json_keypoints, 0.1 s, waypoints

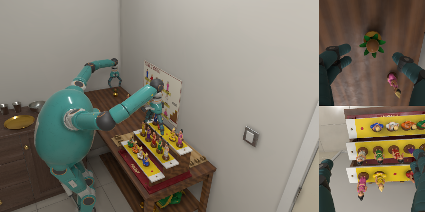R 441 -443 1205, 1 1 -100, -24 97 0, 126, tips 0 -75 145, 12 75 146, -12 74 146. L 399 723 971, 0 0 -100, 100 9 0, 69, tips 0 44 146, 12 -42 147, -12 -43 147. Base. Camera 77 -1531 1907, 30 84 -45, 95 -30 5
{"right": {"points": [439.6, -443.2, 1324.6, 458.1, -513.5, 1204.3, 423.4, -371.6, 1204.8], "thumb": [0.0, -75.2, 145.3], "index": [11.5, 74.6, 146.4], "middle": [-11.5, 74.3, 146.5]}, "left": {"points": [399.0, 722.8, 1090.9, 443.7, 727.0, 971.0, 354.9, 719.4, 970.8], "thumb": [0.0, 43.7, 145.6], "index": [11.5, -42.3, 147.0], "middle": [-11.5, -42.7, 147.0]}, "base": [0.0, 0.0, 0.000]}

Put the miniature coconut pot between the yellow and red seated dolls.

{"right": {"points": [439.1, -442.8, 1324.4, 458.0, -513.3, 1204.3, 423.0, -371.4, 1204.5], "thumb": [0.0, -75.9, 144.8], "index": [11.5, 74.5, 146.5], "middle": [-11.5, 74.2, 146.5]}, "left": {"points": [400.5, 723.2, 1028.5, 446.5, 727.2, 909.0, 356.7, 720.4, 908.1], "thumb": [0.0, 44.5, 145.4], "index": [11.5, -42.7, 147.0]}, "base": [0.1, 0.5, 0.000]}
